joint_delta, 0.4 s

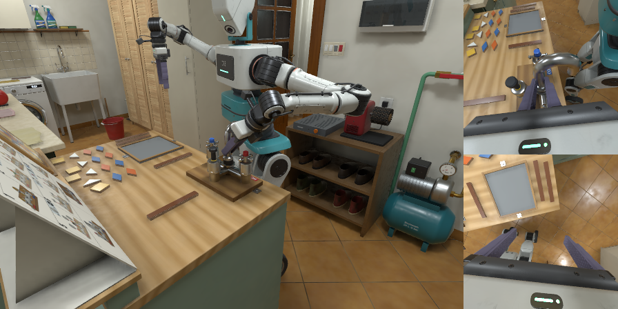R joints 128 50 -103 111 -62 97 -120, 384 -217 259, 0 0 -100, 0 -100 0, 128. L joints 112 123 -111 125 118 -77 -68, 277 350 110, 25 -63 -74, -93 -37 0, 20. Torso joints 369. Base. Camera 584 1122 481, -35 -84 -42, -92 39 -2

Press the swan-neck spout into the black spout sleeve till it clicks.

R501501500501500500500500 L497497508503497496509516 B500500500
